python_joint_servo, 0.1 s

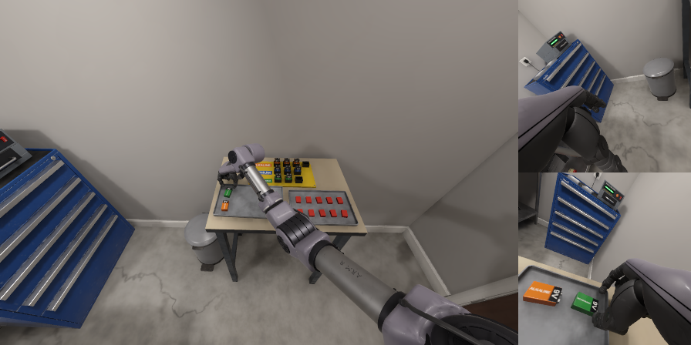R joints 53 11 56 29 -78 -32, 717 -309 43, 1 5 -100, 88 46 3, 19, tips 15 23 124, 23 71 126, 5 43 74, -11 40 66, -27 38 59. L joints -5 11 132 8 -90 8, 415 301 -8, 0 0 -100, -100 0 0, 96, tips 15 12 123, 26 -105 124, 5 -106 125, -16 -106 122, -40 -102 103. Torso joints 388. Base. Head -41 45. Camera 221 -54 655, 53 -47 -70, -66 -75 0
right.servo_j([0.926, 0.185, 0.980, 0.515, -1.357, -0.552])
right.gripper.move(0.019)
right.move_thumb(0.015, 0.023, 0.124)
right.move_index(0.023, 0.071, 0.126)
right.move_middle(0.005, 0.043, 0.074)
right.move_ring(-0.011, 0.040, 0.066)
right.move_little(-0.027, 0.038, 0.059)
left.servo_j([-0.091, 0.200, 2.312, 0.148, -1.565, 0.135])
left.gripper.move(0.096)
left.move_thumb(0.015, 0.012, 0.123)
left.move_index(0.026, -0.105, 0.124)
left.move_middle(0.005, -0.106, 0.125)
left.move_ring(-0.016, -0.106, 0.122)
left.move_little(-0.040, -0.102, 0.103)
torso.move(0.388)
base.move(0.000, 0.000, 0.000)
head.move(-0.722, 0.781)

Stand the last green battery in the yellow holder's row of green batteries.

right.servo_j([0.913, 0.183, 0.959, 0.513, -1.324, -0.558])
